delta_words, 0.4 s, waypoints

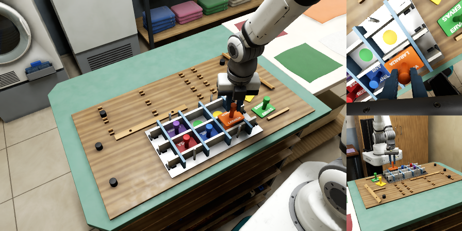R 157 595 524, 0 100 0, 100 0 -2, 20. Base. Camera 719, -4 77 64, 100 5 0

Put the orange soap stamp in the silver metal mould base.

R down 15 close 10 B500500500
